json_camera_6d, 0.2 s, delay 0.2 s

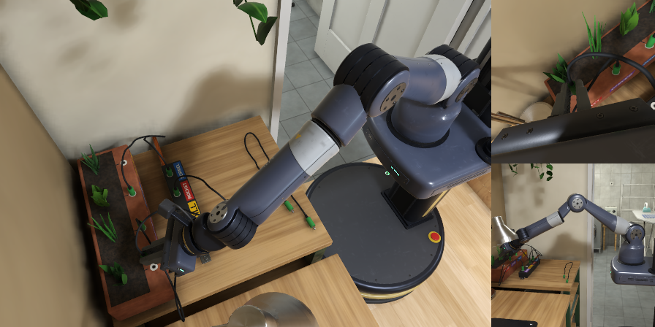R -200 188 785, -79 37 50, 2 -79 61, 12. Base. Camera 906, 0 -56 -83
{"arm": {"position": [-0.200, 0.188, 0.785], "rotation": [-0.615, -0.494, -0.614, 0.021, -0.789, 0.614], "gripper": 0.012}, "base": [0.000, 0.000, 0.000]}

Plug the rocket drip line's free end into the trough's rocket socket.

{"arm": {"position": [-0.195, 0.205, 0.810], "rotation": [-0.450, -0.477, -0.754, -0.066, -0.825, 0.561], "gripper": 0.000}, "base": [0.000, 0.000, 0.000]}
